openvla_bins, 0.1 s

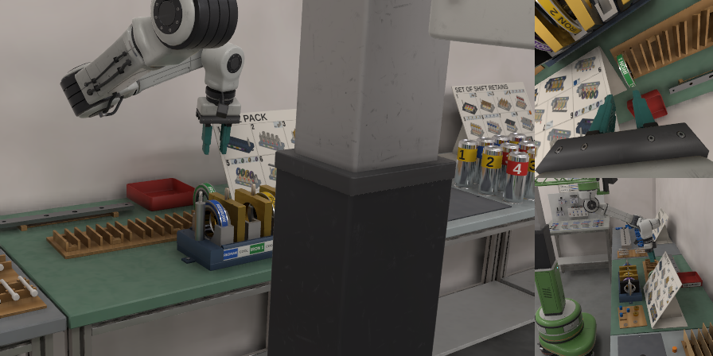R -127 -73 1736, -13 88 45, -95 3 -32, 32. Base. Camera 584, 5 -97 -26

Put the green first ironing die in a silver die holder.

124 133 131 130 114 123 87 128 128 128
